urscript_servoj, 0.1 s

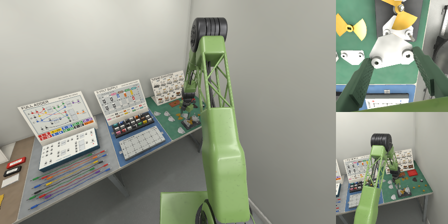R joints -2 49 112 0 19 49, 804 25 130, 0 0 -100, -73 -69 0, 68. Torso joints 816. Base. Head -1 44. Camera 22 193 919, 72 -1 -69, -2 -100 0
servoj([-0.0336, 0.8536, 1.9583, -0.0039, 0.3253, 0.8486])
rq_move(88)
set_torso([0.816])
set_base([0.000, 0.000, 0.0000])
set_head([-0.0201, 0.7598])

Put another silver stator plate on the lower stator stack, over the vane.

servoj([-0.0114, 0.8583, 1.9616, -0.0070, 0.3179, 1.0650])
rq_move(107)
set_head([-0.0227, 0.7604])
